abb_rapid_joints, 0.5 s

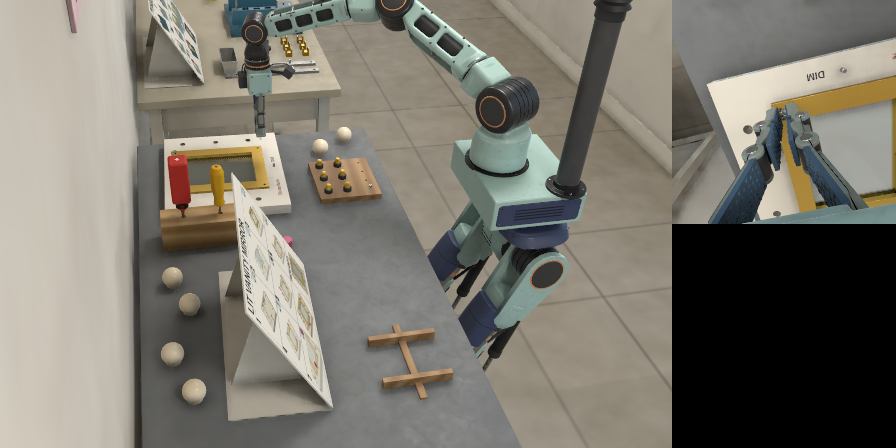R joints 61 66 52 61 -48 74 -15, 539 -387 98, -1 1 -100, -1 100 1, 8. Torso joints 375. Base. Camera 754 1397 1109, -19 -78 -59, -98 21 3
MoveAbsJ [60.5,65.5,51.7,61.2,-48.1,73.7,-15.0], vmax, fine, tool0;
g_MoveTo 7.7;
Set_torso [374.8];
Set_base [0.0,0.0,0.0];

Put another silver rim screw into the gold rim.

MoveAbsJ [58.8,67.9,50.7,57.4,-48.6,73.2,-16.2], vmax, fine, tool0;
g_MoveTo 0.0;
